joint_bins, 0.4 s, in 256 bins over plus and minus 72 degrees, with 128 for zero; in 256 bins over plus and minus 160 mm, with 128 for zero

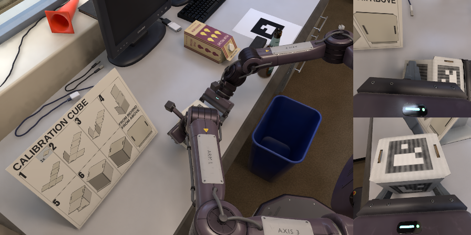R joints 76 32 -89 75 -43 22 53, 593 5 18, 9 74 -66, 99 -12 0, 92. L joints 99 38 -106 94 -52 -13 -40, 632 119 76, 51 -18 -84, -11 -98 14, 0. Torso joints 570. Camera 295 540 926, 36 -44 -82, -79 -62 -1

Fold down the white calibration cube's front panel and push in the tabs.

128 128 128 128 128 128 128 193 124 118 129 125 128 123 133 0 128
